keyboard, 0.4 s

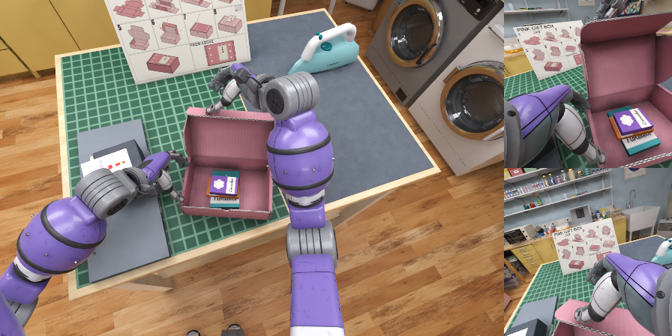R -58 467 401, -71 70 0, 5 5 100, 56, tips 16 11 124, 21 82 125, 4 82 125, -12 83 122. L -141 632 269, 44 90 -1, 4 -3 -100, 82, tips 16 4 124, 24 -92 125, 6 -94 125, -10 -41 65. Base. Camera 719, 6 90 44, 100 -6 0

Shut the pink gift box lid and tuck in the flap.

R> a3 f17 s54 L> x15 thumb 0 -1 1 ring 0 0 -1
